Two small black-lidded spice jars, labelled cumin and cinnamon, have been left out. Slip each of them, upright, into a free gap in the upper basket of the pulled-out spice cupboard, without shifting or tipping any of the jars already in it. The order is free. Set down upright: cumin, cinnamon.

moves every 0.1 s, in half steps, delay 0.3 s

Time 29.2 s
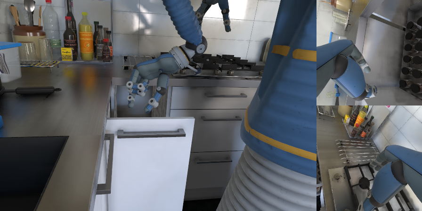C522 R570504556500600500419500559154t526483696i537667698m507668700r478668694e705416555 L487575447468580449587503450030t526464698i527386699m511430619r482436606e490435413

hold
hold
hold
hold
hold
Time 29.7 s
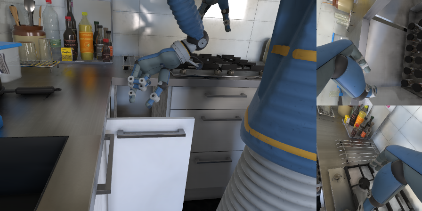C522 R570504556500600500419500559154t526483696i537667698m507668700r478668694e705417555 L487573447469579447587502451030t526464698i527386699m511430619r482436606e490434414

hold
hold
hold
hold
hold
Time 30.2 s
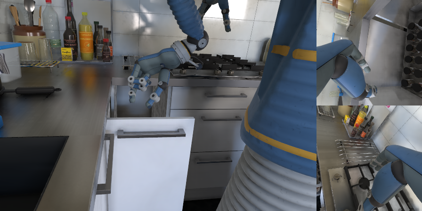C522 R570504556500600500419500559154t526483696i537667698m507668700r478668694e705417555 L487573447469579447587502451030t526464698i527386699m511430619r482436606e490434414

hold
hold
hold
hold
hold
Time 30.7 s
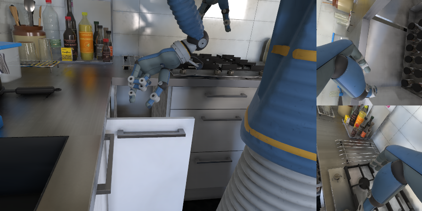C522 R570504556500600500419500559154t526483696i537667698m507668700r478668694e705417555 L487573447469579447587502451030t526464698i527386699m511430619r482436606e490434414

hold
hold
hold
hold
hold
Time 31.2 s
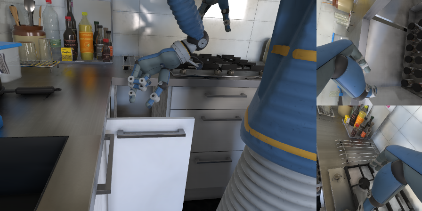C522 R570504556500600500419500559154t526483696i537667698m507668700r478668694e705417555 L487573447469579447587502451030t526464698i527386699m511430619r482436606e490434414

done
